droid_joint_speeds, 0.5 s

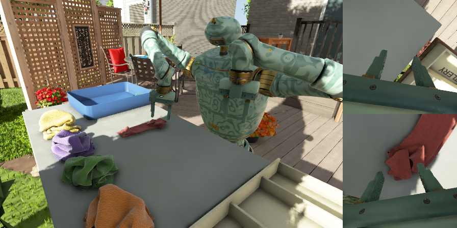R joints 147 16 -126 115 -85 71 19, 474 -85 855, 6 -8 -100, 65 -75 10, 66. L joints 135 65 -90 120 160 -131 127, 444 288 972, 0 0 -100, -35 94 0, 50. Torso joints 153. Base. Camera 975 620 1232, -58 -72 -39, -78 62 1

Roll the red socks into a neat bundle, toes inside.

[-0.09, -0.09, -0.08, 0.03, -0.17, -0.11, 0.21, 0.49, 0.00, 0.00, 0.00, 0.00, 0.00, 0.00, 0.00, 0.54, 0.000, 0.000, 0.000, 0.000]
